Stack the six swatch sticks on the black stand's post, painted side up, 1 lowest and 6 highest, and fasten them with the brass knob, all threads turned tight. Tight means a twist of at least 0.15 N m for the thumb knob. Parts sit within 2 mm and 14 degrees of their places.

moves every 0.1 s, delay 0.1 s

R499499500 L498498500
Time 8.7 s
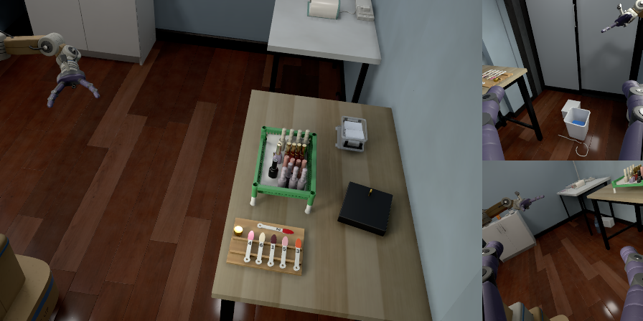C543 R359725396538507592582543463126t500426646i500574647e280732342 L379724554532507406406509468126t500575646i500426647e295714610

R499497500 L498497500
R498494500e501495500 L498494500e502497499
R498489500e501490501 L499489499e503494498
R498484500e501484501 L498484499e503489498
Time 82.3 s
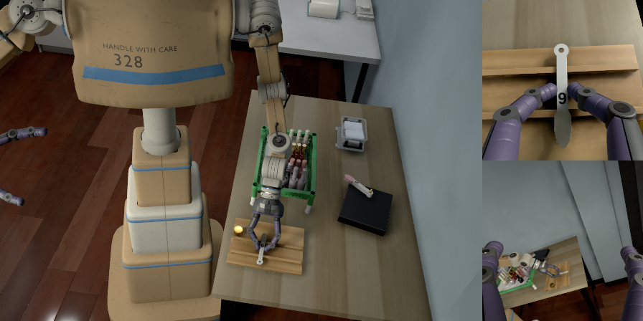C543 R407660412599507492489543410126t500426646i500574647e335666471 L535774454490577437401500515009t500513646i500487647e538699551

L500497501t500491496i500514494
L500489501t500495498i500508497
L503481501500499500500
L515474502500495500500
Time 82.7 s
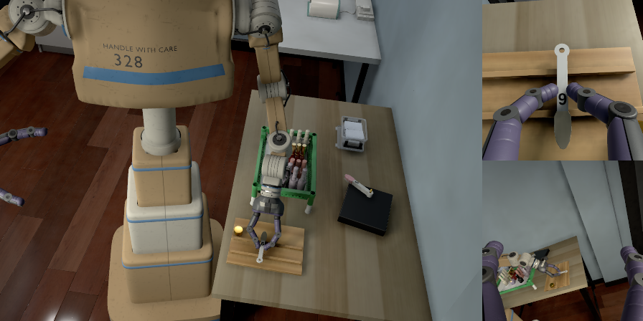C543 R407660412599507492489543410126t500426646i500574647e335667471 L535771454490577437401500515007t500512646i500488646e538699552

L529473504500490500500
L546480507500487500500
L557490510500486500500t500493498i500510496
L563494515499486500500t500494498i500508497
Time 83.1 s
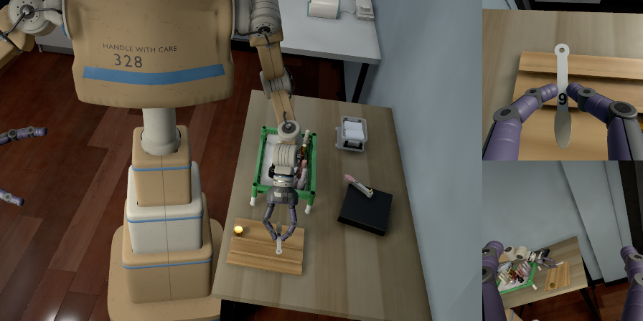C543 R407660412599507492490543410126t500426646i500574647e335666471 L550762456500577436400500500008t500512646i500488646e541697556

L560496519499487500500
L559496524500487500500e517489511
L557496528501486500500e516488512
L554495532500487499500
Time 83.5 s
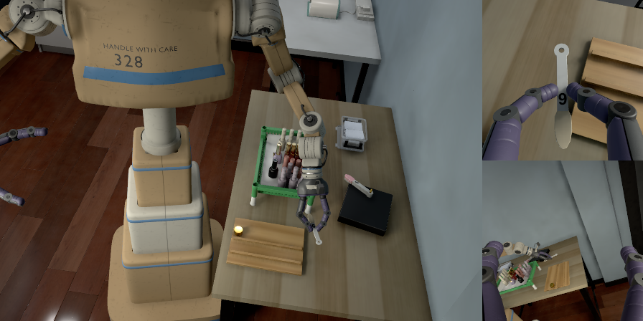C543 R407660412599507492489543410126t500426646i500574647e335666471 L575760465512577437402499480008t500512646i500488646e548693560

L553495538500487499500
L548495543500486500500
L543495546500486500500
L539495549500486499500i500509496
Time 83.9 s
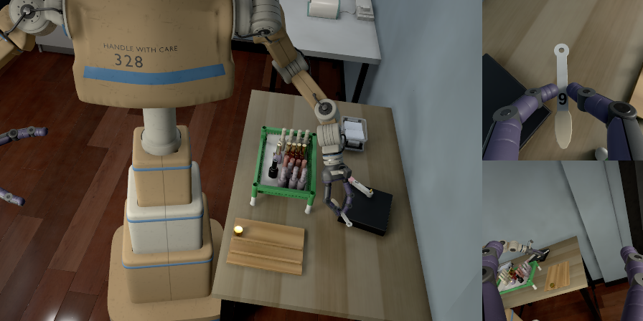C543 R407660413599507492489543410126t500426646i500574647e335666471 L597759482524577441408499461008t500512646i500488646e551688568

L537495552500486499500i500508497
L532496554500487500500i500509496
L529498555500487500500i500508497
L522502548500486500500e492492514
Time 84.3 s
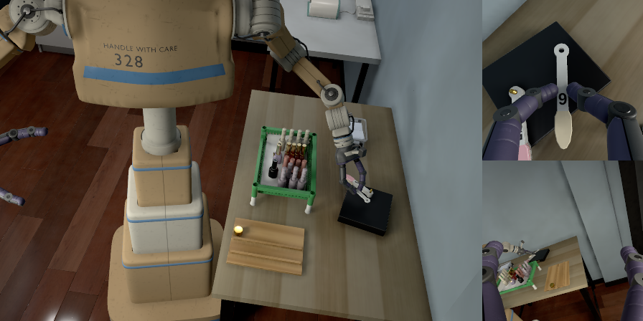C543 R407660413599507492489543410126t500426646i500574647e335666471 L612757505535577447417499444008t500512646i500488646e550682576

L515507538500487499500
L508510523500492499500
L503510509
L501507503501499500500
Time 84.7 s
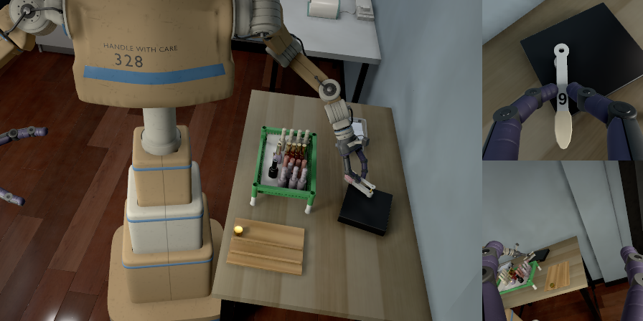C543 R407660413599507492489543410126t500426646i500574647e335666471 L617761519543577452426499433008t500512646i500488646e546681580

hold
hold
hold
L499500501
L499501500
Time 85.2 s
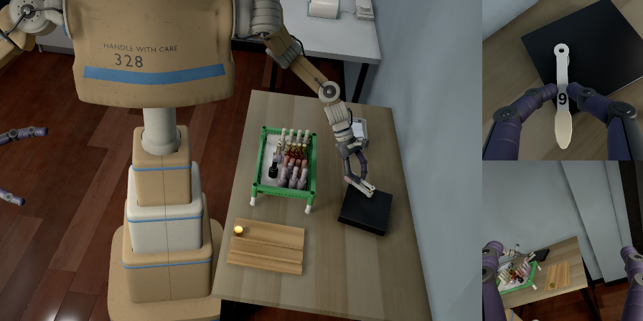C543 R407660413599507492489543410126t500426646i500574647e335666471 L617762519543577453426500432008t500512646i500488646e546681579

L499502500
L500503501
L500503501
L500502501
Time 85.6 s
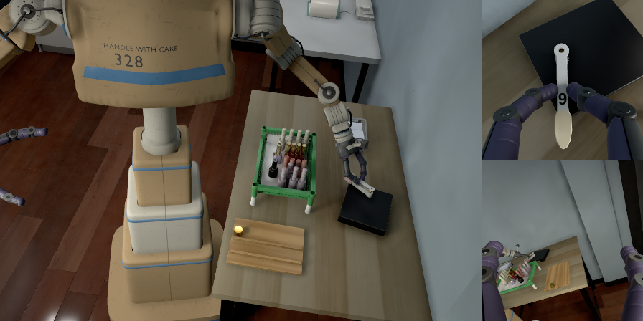C543 R407660412599507492489543410126t500426646i500574647e335666471 L617763519543577453426500432008t500512646i500488646e546682579

hold
hold
hold
L500503501t500497499i500504499
L500506501t500501500i500501500
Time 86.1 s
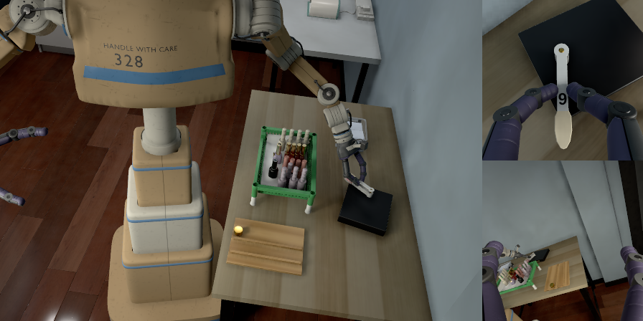C543 R407660413599507492489543410126t500426646i500574647e335666471 L617764519543577453426500432008t500512646i500488646e546682578

L500505501t500502500i500498500
L500502500t500504500i500496500
Lt500510500i500489500
L500497501t500514500i500486500
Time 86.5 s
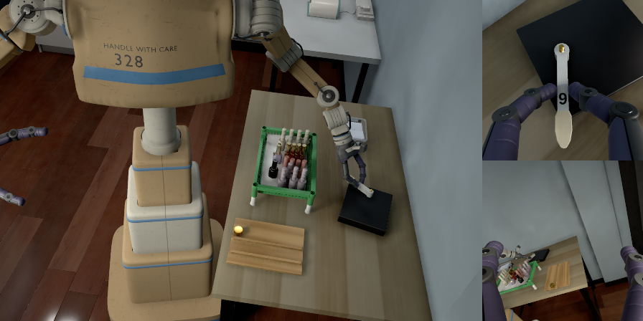C543 R407660413599507492489543410126t500426646i500574647e335666471 L617766519543577453426500432012t500515646i500486647e546683577

L500490501
L499483499
L496478490503502501500
L491477477506504501500
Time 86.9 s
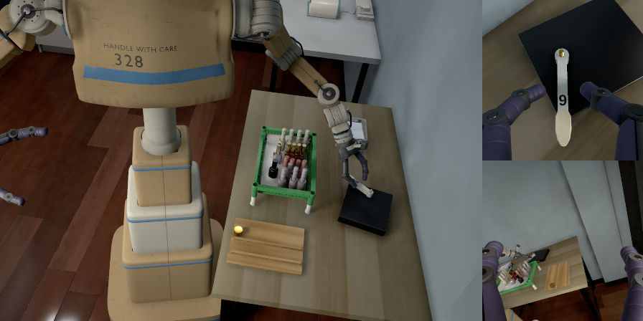C543 R407660413599507492489543410126t500426646i500574647e335666471 L617763518543577453426500432039t500528646i500473647e546682579

L483484461508505502500
L475494449508505502500e515510479
L470498444508505502500
L466500445508505502500
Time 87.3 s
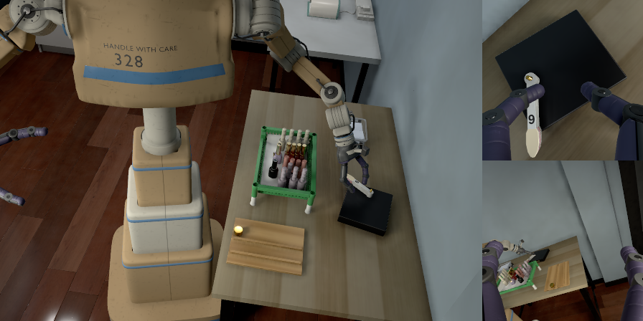C543 R407660413599507492489543410126t500426646i500574647e335666471 L611757503538583459422505437040t500529646i500472647e550683575

L462501449508505503500
L458501453507505503500
L453501458507506504500
L449502463507506504500e492517462
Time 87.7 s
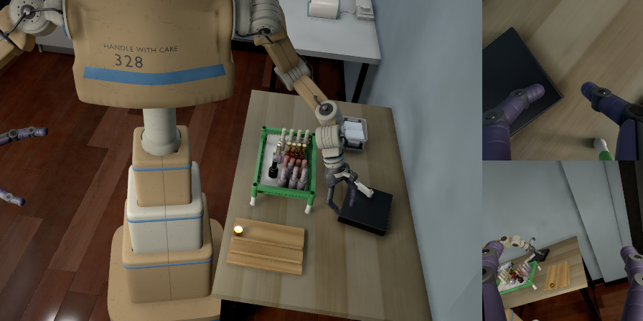C543 R407660412599507492489543410126t500426646i500574647e335667471 L595758480533588466418509444040t500529646i500472647e553691560

L445502468507506505500e486516464
L443502475507506506500
L439502482507506506500
L437503488508506506500
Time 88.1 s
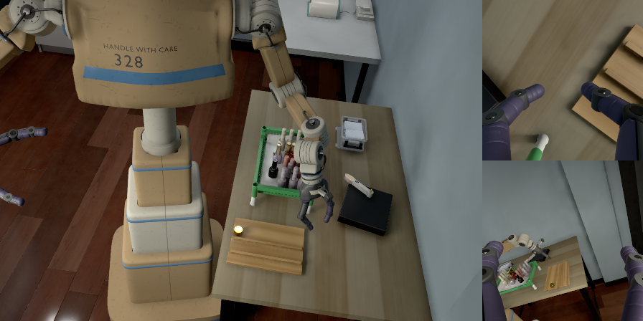C543 R407660412599507492489543410126t500426646i500574647e335667471 L572759466524593473413508452040t500529646i500472647e547698545

L436502495508506507500
L437502500509506507500
L436502506509506507500
L438503510509506507500
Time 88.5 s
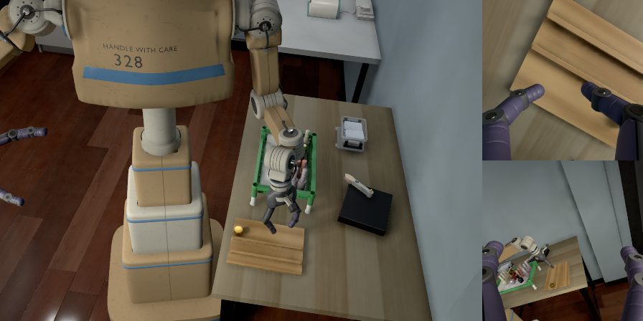C543 R407660412599507492489543410126t500426646i500574647e335667472 L545760462513598483408505461040t500529646i500472647e532703536

L447505512509506506500
L458507512508506505500
L471509509507506504500
L484509506506505504500
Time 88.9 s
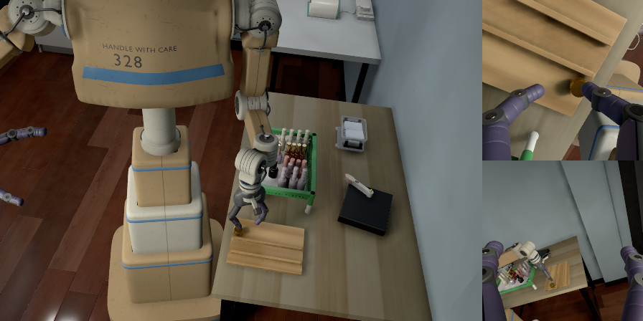C543 R407660412599507492489543410126t500426646i500574647e335667472 L522763466504600495405502470040t500529646i500472647e521703534

L493505503503503503500
hold
hold
L501500501500500500500
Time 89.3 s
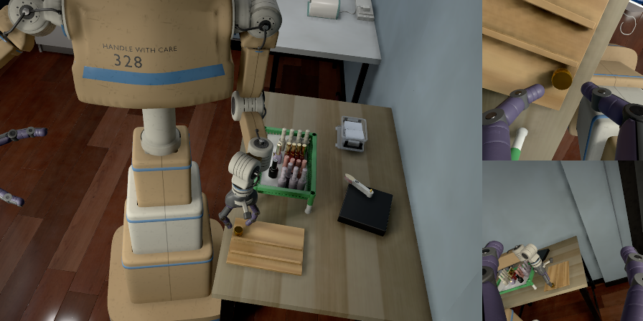C543 R407660412599507492489543410126t500426646i500574647e335667471 L517765467500600500403500475040t500529646i500472647e518703532

hold
hold
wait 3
L502499502
hold
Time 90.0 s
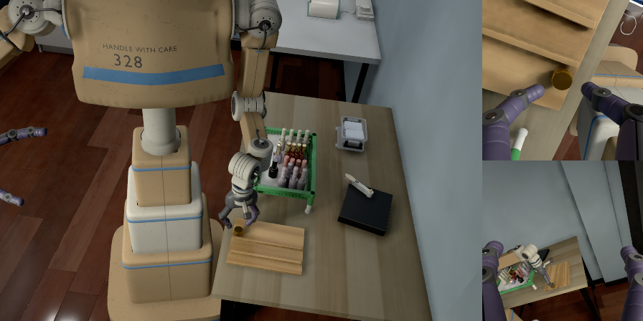C543 R407660412599507492489543410126t500426646i500574647e335667472 L517766467500600500403500475040t500529646i500472647e519703532

L501499501
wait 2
L500507500
L499516500
L501516501e518500491
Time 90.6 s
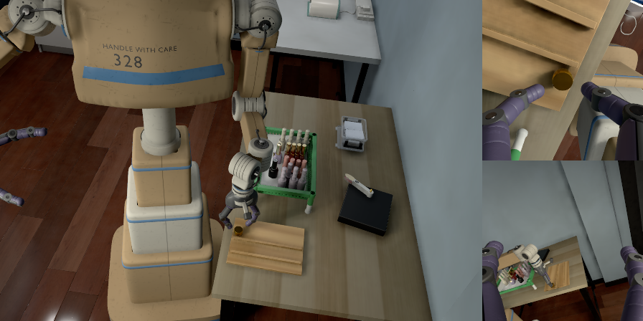C543 R407660412599507492489543410126t500426646i500574647e335667472 L517767467500600500403500475040t500529646i500472647e520703532

L501512501e514499492
L501506501
hold
hold
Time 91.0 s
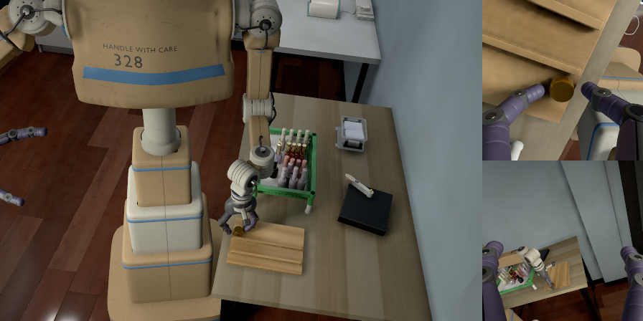C543 R407660412599507492489543410126t500426646i500574647e335667472 L517773467500600500403500475040t500529646i500472647e526703530

hold
Lt500495500i500506500
hold
Lt500495500
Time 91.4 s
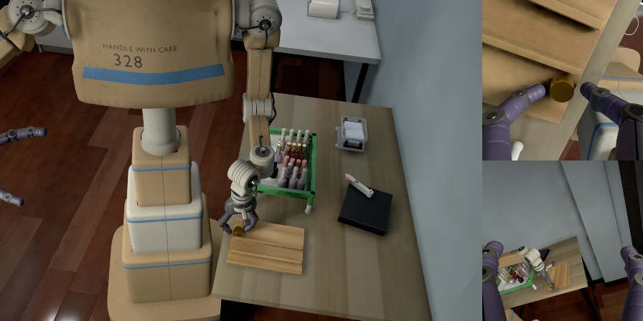C543 R407660412599507492489543410126t500426646i500574647e335667472 L517773467500600500403500475035t500526646i500474647e526703530

Lt500495500i500506500
Lt500495500i500505500
Lt500495500i500506500
Lt500498499i500505498
